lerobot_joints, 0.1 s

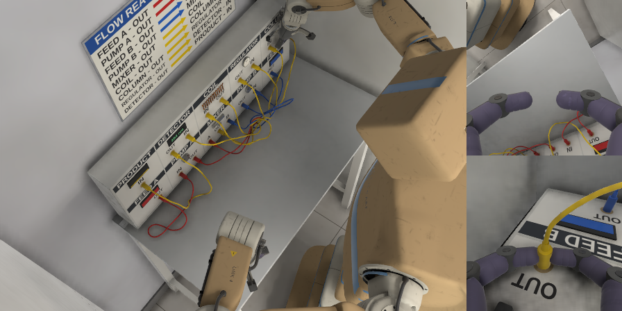R joints 94 53 -120 61 -56 -10 23, 479 -614 168, 26 -37 -89, 25 92 -31, 7, tips 0 -12 128, 0 12 129. L joints 103 31 -102 124 -73 1 42, 333 180 232, 9 -11 -99, 77 64 0, 22, tips 0 20 130, 0 -19 131. Torso joints 661. Base. Camera 134 492 1390, 25 -44 -86, -93 -35 -9
{"right_j1.pos": 93.8, "right_j2.pos": 53.3, "right_j3.pos": -120.0, "right_j4.pos": 61.4, "right_j5.pos": -56.1, "right_j6.pos": -10.0, "right_j7.pos": 23.0, "right_grip.pos": 5, "right_thumb_x.pos": 0.0, "right_thumb_y.pos": -11.9, "right_thumb_z.pos": 128.3, "right_index_x.pos": 0.0, "right_index_y.pos": 11.5, "right_index_z.pos": 129.4, "left_j1.pos": 103.2, "left_j2.pos": 31.5, "left_j3.pos": -102.4, "left_j4.pos": 124.1, "left_j5.pos": -73.3, "left_j6.pos": 0.6, "left_j7.pos": 42.3, "left_grip.pos": 17, "left_thumb_x.pos": 0.0, "left_thumb_y.pos": 19.6, "left_thumb_z.pos": 129.7, "left_index_x.pos": 0.0, "left_index_y.pos": -19.0, "left_index_z.pos": 130.8, "t1.pos": 661.2, "forward.pos": 0.0, "left.pos": 0.0, "turn_left.pos": 0.0}

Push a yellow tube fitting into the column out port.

{"right_j1.pos": 93.7, "right_j2.pos": 52.9, "right_j3.pos": -119.8, "right_j4.pos": 60.5, "right_j5.pos": -55.6, "right_j6.pos": -9.8, "right_j7.pos": 22.8, "right_grip.pos": 0, "right_thumb_x.pos": 0.0, "right_thumb_y.pos": 6.3, "right_thumb_z.pos": 115.8, "right_index_x.pos": 0.0, "right_index_y.pos": -17.8, "right_index_z.pos": 105.7, "left_j1.pos": 103.2, "left_j2.pos": 31.4, "left_j3.pos": -102.4, "left_j4.pos": 123.9, "left_j5.pos": -73.3, "left_j6.pos": 0.6, "left_j7.pos": 42.2, "left_grip.pos": 17, "left_thumb_x.pos": 0.0, "left_thumb_y.pos": 20.2, "left_thumb_z.pos": 129.9, "left_index_x.pos": 0.0, "left_index_y.pos": -18.8, "left_index_z.pos": 130.7, "t1.pos": 661.3, "forward.pos": 0.1, "left.pos": 0.0, "turn_left.pos": 0.0}
